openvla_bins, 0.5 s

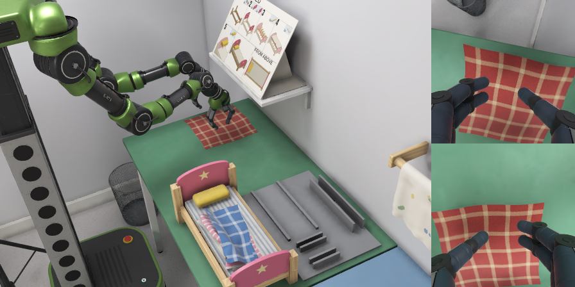R 24 -87 2090, 7 79 61, -91 30 -29, 39, tips 0 -29 145, 12 27 146, -12 28 147. L -51 -184 2225, 7 79 61, 86 -35 37, 39, tips 0 29 146, 12 -27 147, -12 -27 147. Base. Camera 1292, -8 -79 -61

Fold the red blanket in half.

138 144 151 126 127 130 80 128 128 128 128 128 128 128 128 128 139 145 150 128 130 131 80 128 128 128 128 128 128 128 128 128 128 128 128
